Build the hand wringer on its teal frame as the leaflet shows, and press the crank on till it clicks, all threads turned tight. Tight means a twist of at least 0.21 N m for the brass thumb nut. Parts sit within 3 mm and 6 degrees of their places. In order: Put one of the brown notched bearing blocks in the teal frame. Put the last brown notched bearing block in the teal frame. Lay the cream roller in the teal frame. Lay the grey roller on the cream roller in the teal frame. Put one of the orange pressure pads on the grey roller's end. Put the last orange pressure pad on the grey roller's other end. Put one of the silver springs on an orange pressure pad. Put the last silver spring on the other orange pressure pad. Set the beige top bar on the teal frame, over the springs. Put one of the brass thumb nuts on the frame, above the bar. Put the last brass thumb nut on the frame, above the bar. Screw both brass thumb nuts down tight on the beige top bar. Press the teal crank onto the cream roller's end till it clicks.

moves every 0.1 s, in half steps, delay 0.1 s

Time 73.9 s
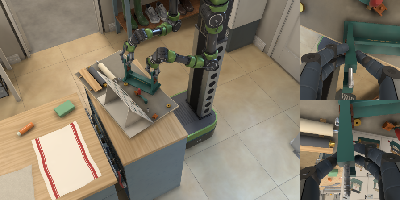C553 R450885626473587458584500446013t500483645i512513647m488513647e537860700 L498885595500600501415500553009t500514645i512489646m488488647e592860600

hold
R503498505i500488495m500489495 L502498500500502500500
R505498507498502500500t500514494i500487495 L500498500500504500500
R505498513500506500500 L496498499500508500500
R508498518500512500500t500516493i500485494m500487494 L494498499500510500500
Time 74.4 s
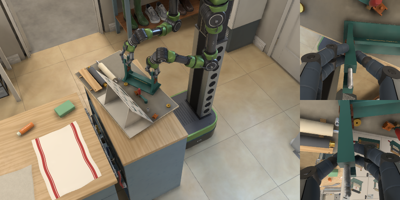C553 R450885626473587458584500445010t500485644i512512646m488512646e537860700 L498885595500600501416500554008t500514645i512490646m488488647e592860600

R511498525500516500500t500518492i500484493m500485493 L490498498500514500500
R514498532500520500500i500483493m500484493 L489498496500518502500i500510496m500519492
R517498536500520500500i500484493 L487496495500520502500i500504499m500520491
R516498538500522500500i500487495m500481492 L485496495500520502500
R515500536500522500500i500489495 L480496496500520502500i500502499m500522490
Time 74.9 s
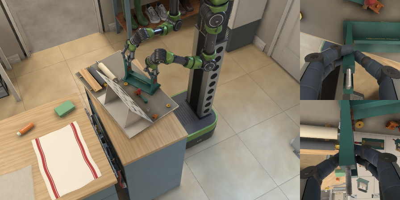C553 R452885631469587461577499436000t500492642i512502642m488515647e539860702 L496885594501600501423500564004t500512644i512496644m488486647e588860600

R511500533502522500500t500510495m500481492 L478498495500520502500
R513500535502522498500i500492496m500481492 L478498495498520502500
R516500538502522498500 L478496497498520502500
R518500539500520498500t500507497i500491496 L480496498498518502500t500484492i500506497m500521490
R521502537502518498500m500480492 L482496500500516502500
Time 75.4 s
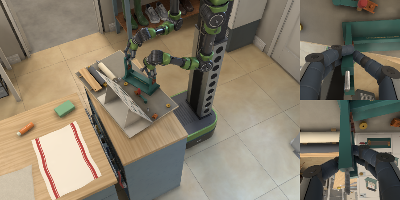C553 R453885634463586466567499426000t500498640i512503644m488515647e540860704 L493885593501600501433500574002t500511644i512498643m488485647e583860599

R518502532502514498500t500508497 L486496499500512502500
R516502528502512498500t500508496i500490495 L490496500500508502500
R513502523m500479491
Rt500509495i500489495 L496496501500502502500
hold
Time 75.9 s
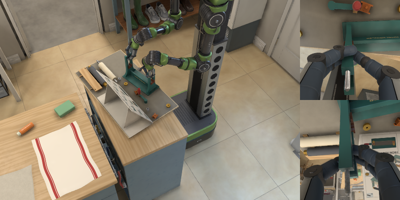C553 R455885638460586469561499421000t500498640i512503644m488514647e541860706 L490885593501600501439500579000t500511644i512502641m488485647e580860598

hold
Rm500480492
Lt500485493m500523490
hold
hold
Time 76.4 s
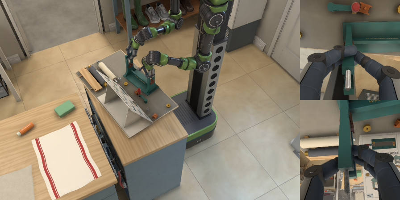C553 R456885638461587469561499421000t500498640i512502644m488513647e541860706 L490885593500600501439500580000t500512644i512503640m488486647e579860598

hold
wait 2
Rt500509495
Rt500507497i500492497m500486495 Lt500487495m500517493
Rt500502499i500497499m500495499 Lt500496498m500506498
Rt500499500i500501500m500501500 Lt500501500i500499500m500499500
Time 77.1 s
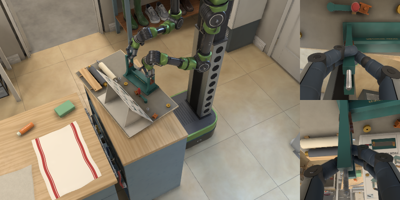C553 R456885639461587469561499421000t500498641i512502644m488512647e542860706 L490885594500600501439499580001t500513644i512503640m488486647e579860598

Rt500498500i500502500m500502500 Lt500502500i500497500m500498500
Rt500497500i500503500m500503500 Lt500502500i500496501m500496500
Rt500496500i500504500m500503500 Lt500503500i500495501m500496500
Rt500484503i500516501m500511499 Lt500513500i500477504m500489499
Rt500480504i500525502m500515499 Lt500514500i500475505m500489499
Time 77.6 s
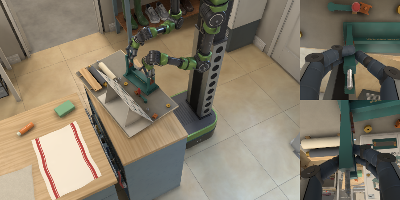C553 R456885639461587470561500420001t500493641i512507645m488517648e542860706 L490885593500600501439500579010t500517645i512498641m488482647e579860598

Rt500482503i500521501m500510499 Lt500509500i500479504
Rt500489502i500511501 Li500489502m500496500
Ri500503500 Li500494501
hold
R504496501t500498500 L502498500
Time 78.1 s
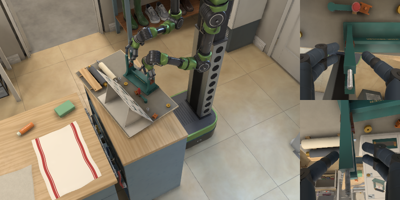C553 R456885639461587470561500420039t500472645i512528646m488528646e542860706 L490885593500600501439500579039t500529645i512473646m488472646e579860598

R507486504 L502486500
R513472507t500499500 L502470500
R520450510 L502448500
R527434518 L500432498
R534432534501498494500 L499426487
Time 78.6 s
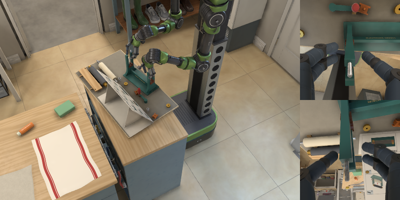C553 R458880640461587469561500421040t500471645i512528646m488528646e542860707 L490879593500600501439499579039t500529645i512473646m488472646e578860597

R534444552503496488500 L496428471500498502500
R524478577504494480500 L493452439498494502500t500495499i500504499m500504499
R512514599507494475500 L489482410497492503500t500500501i500500501m500501500
R486546614508494471500 L490512383495490503500t500493499i500506499m500506499
R463566617509496469500 L492534367495488505500t500502501i500499501m500499501
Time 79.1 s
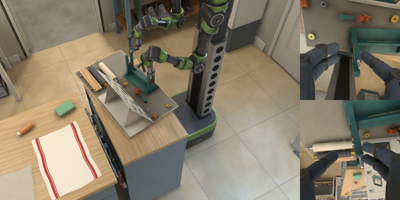C553 R462874654472591471563495422040t500471645i512528646m488528646e546859709 L488869583498600500436499577036t500527645i512474646m488474646e570859594

R441578614508498471500 L497546360495488503500
R427582609508500473500 L502552357495488503500
R418584605507500475500 L506554358493490503500m500499500
R414584604507500475500 L509556361493490503500i500499500
R413586602507500477500 L511556363494490501500
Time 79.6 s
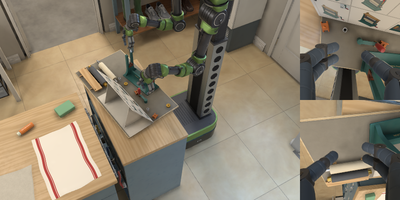C553 R450890677492596475562485423040t500471645i512528646m488528646e546860701 L487879554496600497431500572038t500528646i512474647m488473647e567858588

R411586602505500477500 L510554367494492501500
R413588600505500477500 L511546382496492501500
R416588595505500477500 L508538404496494501500
R427580583505500478500 L507524438
R441566567504498482500
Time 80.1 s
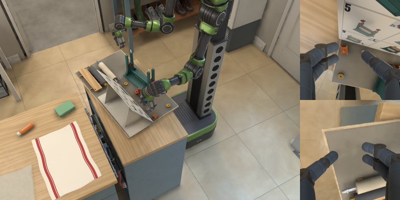C553 R432909697509597478559476423040t500471645i512528646m488528646e526860697 L489889529496600494427501568038t500528646i512473647m488473647e564856579

R462542543
hold
hold
hold
hold
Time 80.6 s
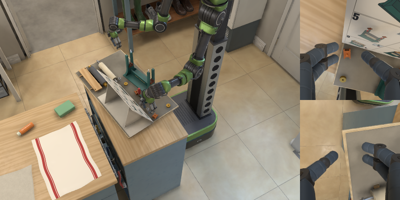C553 R426916704516596479558474423040t500471645i512528646m488528646e514858698 L489890527496600493426502568038t500528646i512473647m488473647e564856578

hold
R504510499500502500500
R509522498
R511536494
R514542491 L502498500
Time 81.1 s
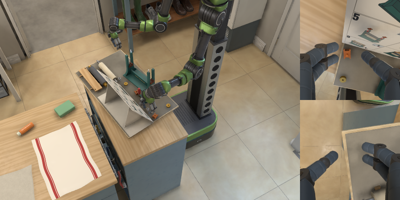C553 R426918704516597479558474423040t500471645i512528646m488528646e514858698 L489890527496600493426502568038t500528646i512473647m488473647e564856578

R515540489
R515534489
R516522485
R518512481
R523504476
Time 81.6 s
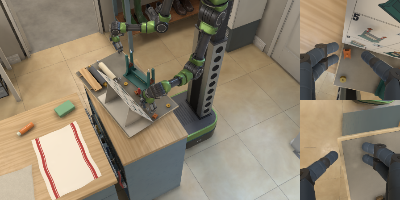C553 R429925701516597479557474422040t500471645i512528646m488528646e516859698 L489890527496600493426502568038t500528646i512473647m488473647e563856578

R526500473
R533502468
R539504463t500507499
R543506460t500513499
R546506457t500519499
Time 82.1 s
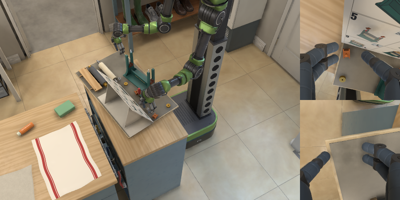C553 R432925697514597480558476422057t500454646i512528646m488528646e521860697 L489890527496600493426502568038t500528646i512473647m488473647e563856578

R551508454t500527498
R554510450t500536497
R558514449t500545496
R560516448t500554494
R556522451t500556492
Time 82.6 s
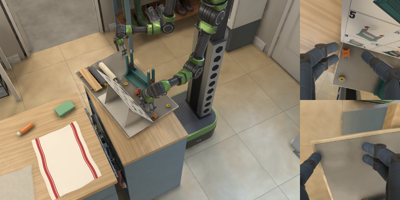C553 R437923692511598483559480422070t500441645i512528646m488528646e527860697 L489890527496600493426502568038t500528646i512473647m488473647e563856578

R548520455t500558490
R539520463t500558489
hold
hold
R524518474t500552489
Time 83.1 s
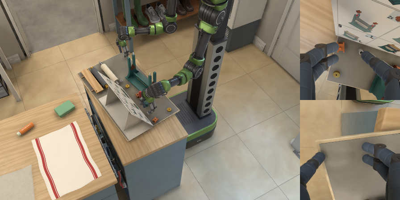C553 R441923689511598484557481420063t500448645i512528646m488528646e531860697 L489890527496600493426502568038t500528646i512473647m488473647e563856578

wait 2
R503498497500500500500t500542492i500511500m500511500
Rt500542493
hold
R509494488
Ri500502500
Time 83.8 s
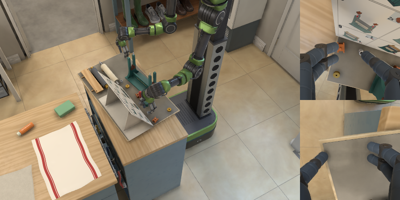C553 R440924690509599486557483419067t500453646i512538646m488538646e531861697 L489890527496600493426502568038t500528646i512473647m488473647e563856578

hold
R509494488t500509499i500491500m500491500
R508490491t500507500i500496500m500496500
R505486497t500521497i500487498m500487498
R499482506t500539491i500478494m500478494
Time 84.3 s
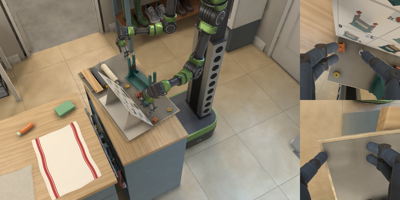C553 R441923689510598485557482420066t500451645i512534646m488534647e531860697 L489890527496600493426502568038t500528646i512473647m488473647e564856578

R495480513t500551483i500471490m500471490
R491482521t500540482i500470489m500469489
R486486526t500485507i500513505m500513505
R482490529500502500500i500522509
R477492530500504500500
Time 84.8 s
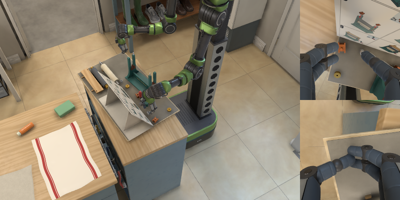C553 R439920691511598484557481420000t500497634i512507639m488507640e530860697 L489890526496600493426502568038t500528646i512473647m488473647e564856578

R477496532500506500500
R477500530
R480506526500504500500
R486512519
R494518511502502500500
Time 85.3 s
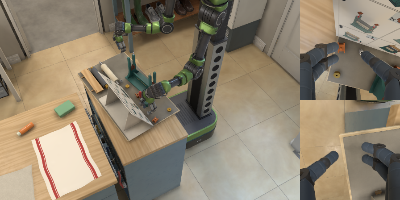C553 R434919698510598483555480419039t500471645i512528647m488528646e525860697 L489890527496600493426502568038t500528646i512473647m488473647e563856578

R502520502
R505518497
R508514491
R513510486
R516506481
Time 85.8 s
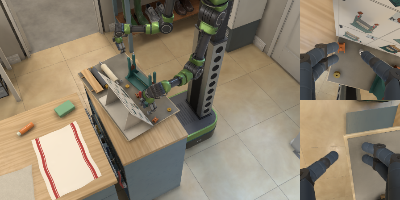C553 R434923698510598484554481418039t500471645i512528647m488528646e524860697 L489890527496600493426502568038t500528646i512473647m488473647e563856578

R522502476
R524500472
R527498471
R527498469
R529500469
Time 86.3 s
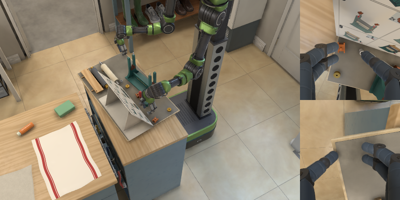C553 R438924693510598484554482418041t500470645i512528647m488528646e528860697 L489890527496600493426502568038t500528646i512473647m488473647e563856578

R531502468498500500500t500506500
R536504465t500511500
R539506463t500518499
R541506460t500525498
R544508458t500533497
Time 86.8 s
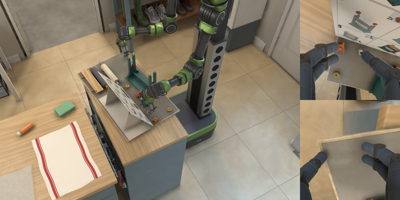C553 R441923689507599486555484418061t500449647i512528647m488528646e532860697 L489890527496600493426502568038t500528646i512473647m488473647e563856578

R546506457t500541495
R548506455t500550493
R549506451t500557491
R545506452t500559489
R538506455t500557488
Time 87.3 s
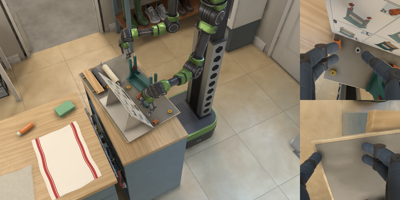C553 R446923684507599487555485418068t500443646i512528647m488528646e536860698 L489890528496600493426502568038t500528646i512473647m488473647e563856578

R529506461t500552488
hold
hold
hold
hold
